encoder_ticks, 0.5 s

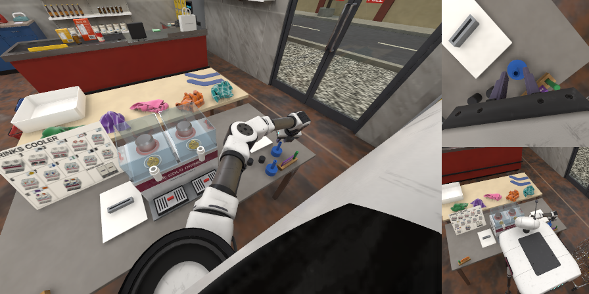R joints 40 88 105 53 102 67 112, 579 -653 124, 30 -19 -93, -50 -86 1, 32. Torso joints 672. Base. Camera 238 -40 741, 58 -34 -74, -51 -86 0
2508,3049,3245,2647,3208,2816,3319,32,672,0,0,2048

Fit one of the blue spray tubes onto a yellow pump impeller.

2518,3016,3259,2624,3221,2785,3317,32,672,0,0,2048
